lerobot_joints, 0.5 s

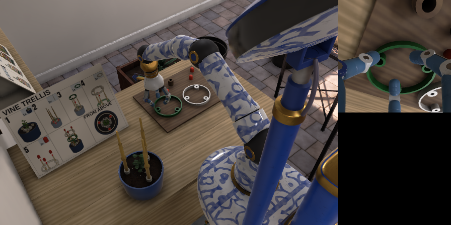R joints 7 59 16 67 -19 64 103, 623 1 51, -11 -6 -99, -1 -100 6, 48, tips 0 -32 147, 28 16 147, -28 16 147. Torso joints 591. Base. Camera -258 543 1101, 56 -38 -74, -60 -80 -5
{"j1.pos": 6.9, "j2.pos": 58.5, "j3.pos": 16.0, "j4.pos": 66.6, "j5.pos": -18.9, "j6.pos": 64.1, "j7.pos": 102.8, "grip.pos": 34, "thumb_x.pos": 0.0, "thumb_y.pos": -31.8, "thumb_z.pos": 146.8, "index_x.pos": 27.8, "index_y.pos": 15.9, "index_z.pos": 147.1, "middle_x.pos": -27.8, "middle_y.pos": 15.8, "middle_z.pos": 147.0, "t1.pos": 591.4, "forward.pos": 0.0, "left.pos": 0.0, "turn_left.pos": 0.0}

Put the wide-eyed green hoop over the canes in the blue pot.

{"j1.pos": 9.1, "j2.pos": 52.4, "j3.pos": 20.3, "j4.pos": 80.2, "j5.pos": -27.5, "j6.pos": 56.2, "j7.pos": 76.8, "grip.pos": 34, "thumb_x.pos": 0.0, "thumb_y.pos": -32.6, "thumb_z.pos": 146.5, "index_x.pos": 27.9, "index_y.pos": 15.9, "index_z.pos": 147.1, "middle_x.pos": -28.4, "middle_y.pos": 16.0, "middle_z.pos": 146.8, "t1.pos": 591.5, "forward.pos": 0.0, "left.pos": 0.0, "turn_left.pos": 0.0}
